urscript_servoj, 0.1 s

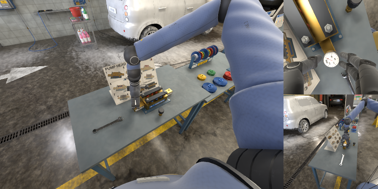R joints 110 30 -121 121 -63 4 10, 631 -113 87, 0 0 -100, -98 21 0, 52, tips 0 -38 176, 15 37 178, -15 37 178. Torso joints 720. Base. Head -15 46. Camera 135 -26 696, 67 -18 -72, -26 -97 0
servoj([1.9129, 0.5214, -2.1180, 2.1103, -1.1082, 0.0686, 0.1674])
rq_move(167)
set_thumb([0.000, -0.038, 0.176])
set_index([0.015, 0.037, 0.178])
set_middle([-0.015, 0.037, 0.178])
set_torso([0.720])
set_base([0.000, 0.000, 0.0000])
set_head([-0.2609, 0.8054])

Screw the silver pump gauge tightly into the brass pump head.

servoj([1.9366, 0.5099, -2.1478, 2.1181, -1.0797, 0.0675, -0.2580])
set_middle([-0.015, 0.036, 0.178])
set_torso([0.719])
set_base([0.000, 0.000, -0.0003])
